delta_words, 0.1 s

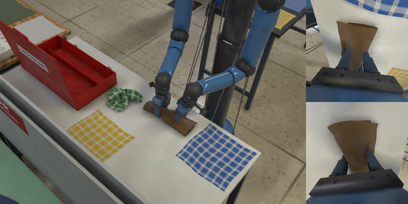R 75 1287 1167, 0 100 0, 67 0 74, 55. L 175 1236 1087, -16 98 15, -67 0 -74, 39. Base. Camera 1305, 2 72 69, 100 -3 0

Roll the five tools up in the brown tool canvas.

R down 3 close 10 L left 3 down 4 away 2 tipnear 5 tipright 6 open 33 B500500500
